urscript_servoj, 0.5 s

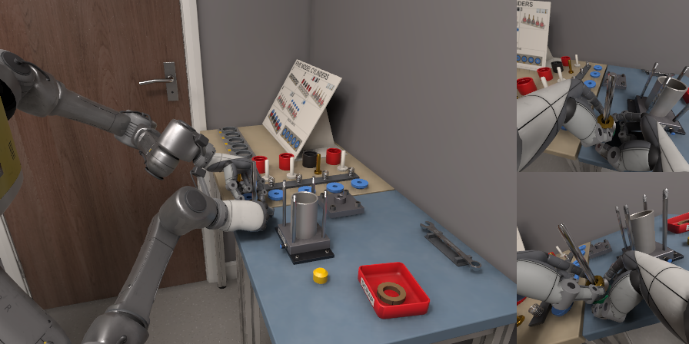R joints 27 22 -55 109 -10 -59 118, 619 51 16, 31 75 -58, 92 -38 0, 26, tips 14 20 134, 17 78 136, 7 48 68, -11 47 60. L joints 41 42 -63 123 8 -77 124, 617 59 50, 28 -55 -78, -89 -45 0, 18, tips 15 -27 134, 16 -74 135, 7 -47 80, -11 -44 71. Torso joints 651. Base. Camera 444 -741 500, 21 89 -42, 97 -24 -2
servoj([0.4787, 0.3772, -0.9565, 1.9104, -0.1736, -1.0344, 2.0606]) # right
rq_move(190) # right
set_thumb([0.014, 0.020, 0.134]) # right
set_index([0.017, 0.078, 0.136]) # right
set_middle([0.007, 0.048, 0.068]) # right
set_ring([-0.011, 0.047, 0.060]) # right
servoj([0.7238, 0.7318, -1.0974, 2.1532, 0.1353, -1.3470, 2.1589]) # left
rq_move(211) # left
set_thumb([0.015, -0.027, 0.134]) # left
set_index([0.016, -0.074, 0.135]) # left
set_middle([0.007, -0.047, 0.080]) # left
set_ring([-0.011, -0.044, 0.071]) # left
set_torso([0.651])
set_base([0.000, 0.000, 0.0000])

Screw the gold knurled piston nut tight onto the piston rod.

servoj([0.4783, 0.3765, -0.9575, 1.9076, -0.1753, -1.0335, 2.0604]) # right
rq_move(227) # right
set_thumb([0.016, 0.045, 0.128]) # right
set_index([0.020, 0.052, 0.128]) # right
set_middle([0.007, 0.048, 0.067]) # right
servoj([0.8831, 0.9541, -1.2034, 2.0518, 0.5858, -0.6845, 1.6611]) # left
rq_move(252) # left
set_thumb([0.016, -0.039, 0.131]) # left
set_index([0.018, -0.061, 0.133]) # left
set_middle([0.007, -0.047, 0.076]) # left
set_ring([-0.011, -0.044, 0.068]) # left
set_base([0.000, 0.000, 0.0001])
